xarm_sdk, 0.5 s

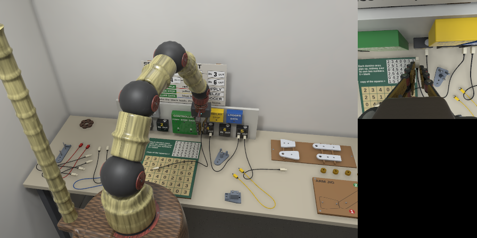R 727 -76 127, 16 2 -99, 9 -100 -1, 12. Base. Camera -543 -373 1264, 74 24 -63, 27 -96 -5
arm.set_servo_cartesian([727.3, -76.3, 127.4, -179.7, -9.5, 5.1])
arm.set_gripper_position(76)
base.move(0.0, 0.0, 0.0)

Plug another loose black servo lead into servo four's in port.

arm.set_servo_cartesian([742.9, -80.9, 70.6, -179.8, -10.0, 5.1])
arm.set_gripper_position(0)
